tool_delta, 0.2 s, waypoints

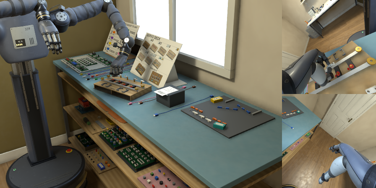R -428 375 1465, 0 100 0, 53 0 -85, 96, tips 15 -12 123, 21 106 124, 4 106 125, -13 107 122, -28 104 102. L -178 656 1801, 0 100 0, 66 0 75, 1, tips 18 -34 107, 19 -57 108, 7 -44 67, -10 -41 60, -22 -40 54. Base. Camera 1544, -2 40 92, 100 5 0

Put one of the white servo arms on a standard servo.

R500502501500500500500t500500500 L499499500501500500499t500497499i501504498m500500499r500500500l500500500 B430500501
